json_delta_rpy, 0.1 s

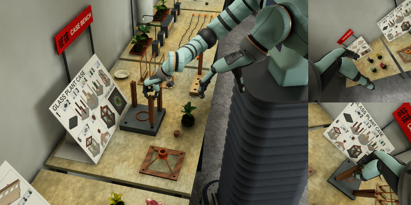R 502 -45 196, 1 0 -100, 93 -37 0, 6, tips 13 27 104, 13 54 105, 5 38 53. L 353 407 537, 0 0 -100, -100 0 0, 81, tips 13 10 103, 18 -89 104, 3 -89 105. Base. Camera 560 1046 1007, -5 -79 -61, -100 8 -2

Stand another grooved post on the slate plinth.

{"right": {"position": {"x": 0.2, "y": 0.7, "z": -5.0}, "rotation": {"roll": 0.0, "pitch": -0.3, "yaw": -0.4}, "grip": 0.00}}
